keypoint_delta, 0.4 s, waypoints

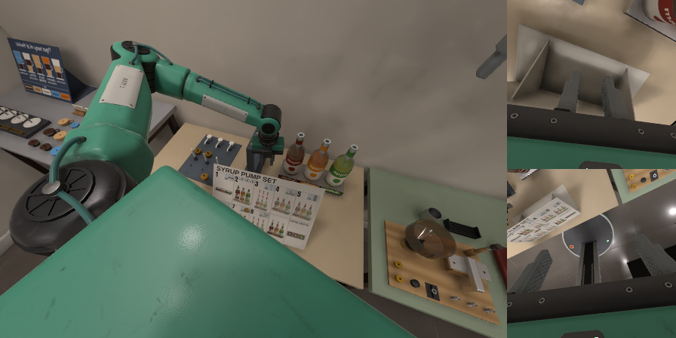R 350 113 206, 0 100 0, 82 0 -58, 110. L 52 572 442, 1 100 -1, 100 -1 -8, 28. Base. Head 35 54. Camera 823, 0 82 58, 100 0 0

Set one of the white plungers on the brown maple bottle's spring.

R499500500 L350542551499500499499500499 B500500500
